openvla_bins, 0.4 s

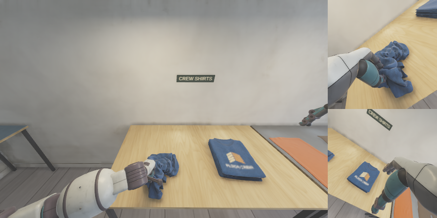R 600 90 399, 0 88 47, 0 -47 88, 119, tips 21 -14 152, 30 130 154, 6 130 155. L -79 408 646, 1 88 47, -10 47 -88, 4, tips 23 -49 151, 30 -73 154, 6 -74 153. Base. Head 0 28. Camera 769, 0 -88 -47

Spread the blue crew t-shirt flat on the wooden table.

128 128 128 128 128 128 255 128 128 128 128 128 128 128 128 128 133 79 113 127 137 132 0 128 128 128 128 128 128 128 129 128 128 128 128 128 128
